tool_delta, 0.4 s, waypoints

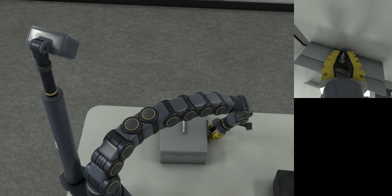R 212 1244 972, -46 86 24, -6 24 -97, 12. Camera 1277, -2 73 68, 100 3 0

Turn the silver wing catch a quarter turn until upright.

R500499497497500502511
